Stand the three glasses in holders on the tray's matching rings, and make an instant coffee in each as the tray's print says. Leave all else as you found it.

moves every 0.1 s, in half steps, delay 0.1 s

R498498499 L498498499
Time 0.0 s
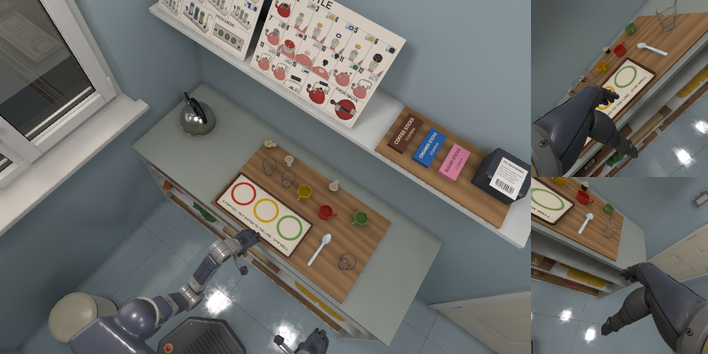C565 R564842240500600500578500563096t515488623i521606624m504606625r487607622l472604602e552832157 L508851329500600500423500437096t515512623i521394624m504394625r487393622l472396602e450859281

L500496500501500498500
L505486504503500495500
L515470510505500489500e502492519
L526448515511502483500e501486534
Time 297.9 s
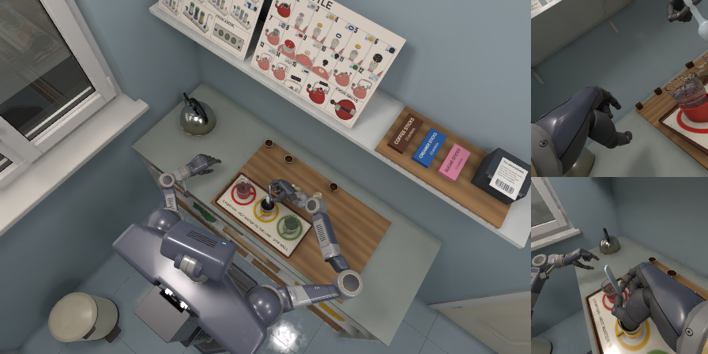C565 R529830382425566494490498599000t518536606i519557608m506545563r490543556l478542551e594796284 L468854425560571538440571462032t515486625i515421626m506456574r490460566l478461560e432870332

R500556500498500499500e497526507
R500556500e496528505
R499552497e496528505
R499542497
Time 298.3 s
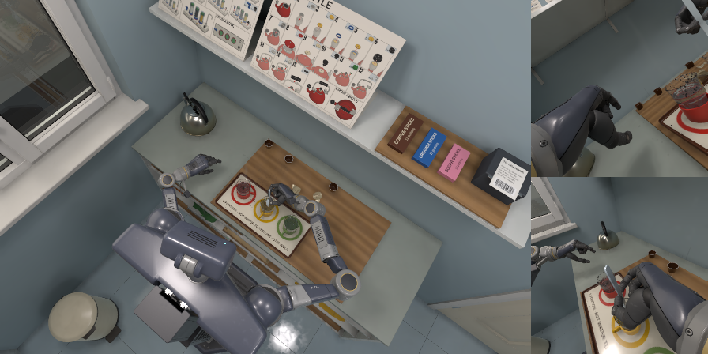C565 R529842382425566493490499600000t518536606i519557608m506545563r490543556l478542551e593803285 L468853425560571538440571462032t515486625i515421626m506456574r490460566l478461560e432869332

R499530497
R502516496
R506504496
R506498501
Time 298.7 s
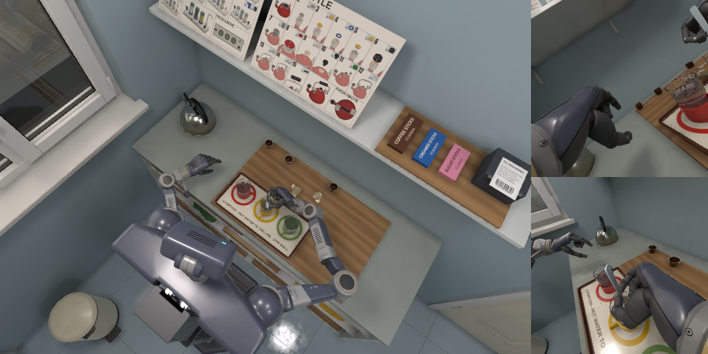C565 R530849382425566494490499600000t518536606i519557608m506545563r490543556l478542551e592807285 L468854425560571538440571462032t515486625i515421626m506456574r490460566l478461560e432870332

R501498507
R489498508
R479498506
R480498495
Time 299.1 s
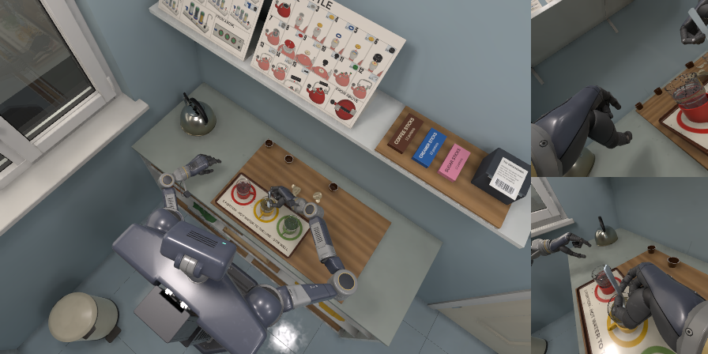C565 R530849383425566494490499600000t518536606i519557608m506545563r490543556l478542551e592808286 L468854425560571538440571462032t515486625i515421626m506456574r490460566l478461560e432870332

R488498483
R505500480
R518500482
R521498493
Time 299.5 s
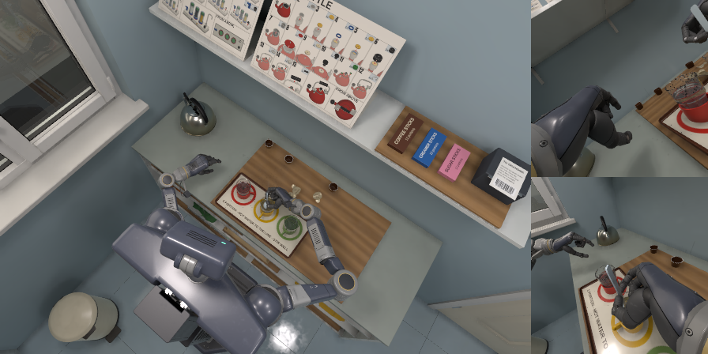C565 R528849381426566494490499600000t518536606i519557608m506545563r490543556l478542551e592807284 L468854425560571538440571462032t515486625i515421626m506456574r490460566l478461560e432870332

R520498505e499500502
R509500513e497498516
R494500517
R481498511
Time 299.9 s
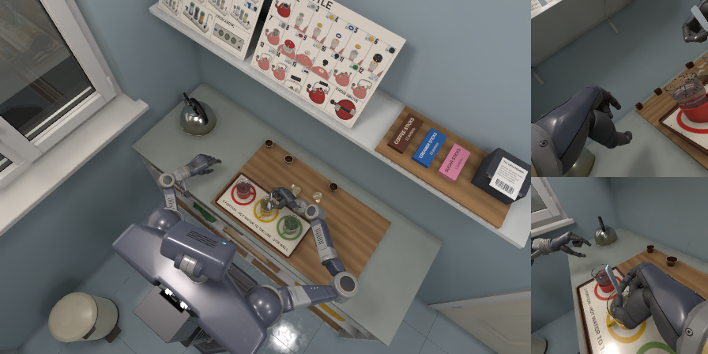C565 R532849382425566494490499600000t518536606i519557608m506545563r490543556l478542551e592808284 L468854425560571538440571462032t515486625i515421626m506456574r490460566l478461560e432870332

R476498504
R479498492
R488498483
R505500480
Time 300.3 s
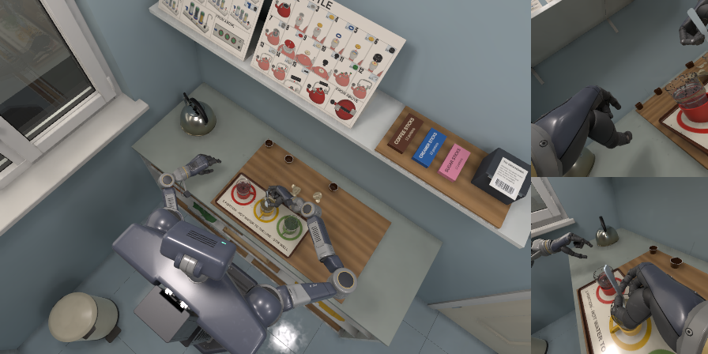C565 R527849383425566493490499599000t518536606i519557608m506545563r490543556l478542551e592807286 L468854425560571538440571462032t515486625i515421626m506456574r490460566l478461560e432870332

R518500482
R521498493
R520498505
R507500512e497496516
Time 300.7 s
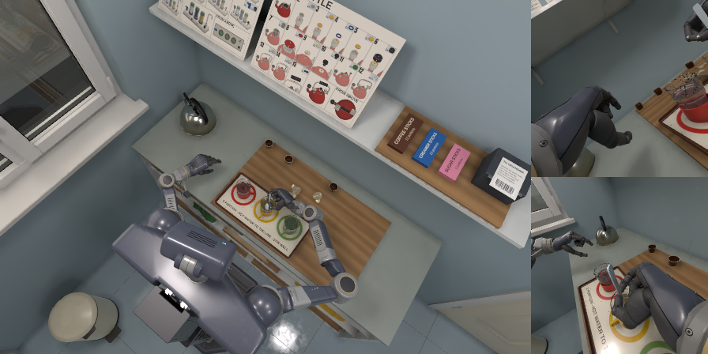C565 R530849380426566494490499600000t518536606i519557608m506545563r490543556l478542551e593808283 L468853425560571538440571462032t515486625i515421626m506456574r490460566l478461560e432870332

R494500517
R483498512
R474498503
R479498492
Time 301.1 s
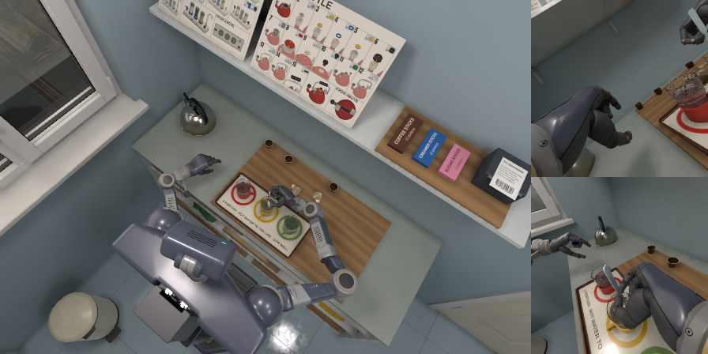C565 R530849383425566493490499599000t518536606i519557608m506545563r490543556l478542551e592807286 L468854425560571538440571462032t515486625i515421626m506456574r490460566l478461560e432869331

R488498483
R505500480
R518500482
R521498493
